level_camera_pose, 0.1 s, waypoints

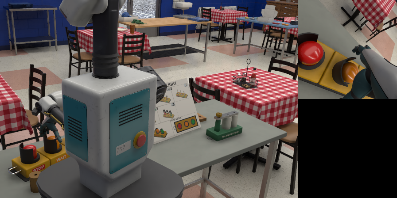R -411 747 1330, 16 98 -16, -68 22 70, 96, tips 15 -36 107, 21 129 108, 4 130 108, -12 131 104, -31 125 84. Base. Camera 854, 2 37 93, 100 -4 0
R397687583516598484432522570096t500500500i500500500m500500500r500500500l500500500 B500500500

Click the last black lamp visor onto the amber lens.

R397685583516598484432522570096t501500500i500501500 B500501500
